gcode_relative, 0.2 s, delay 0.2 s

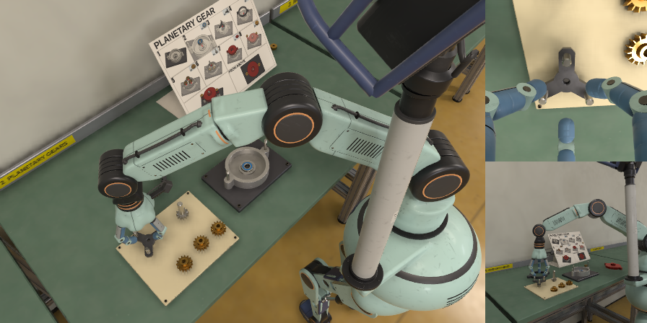R 272 579 92, 1 1 -100, -93 37 0, 45, tips 0 -30 146, 27 15 147, -26 16 146. Base. Camera -216 601 969, 49 -31 -81, -54 -84 -1

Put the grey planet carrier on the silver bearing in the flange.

G91 G1 X-0.5 Y-0.5 Z-19.3 A0.0 B0.0 C0.0 S45.1
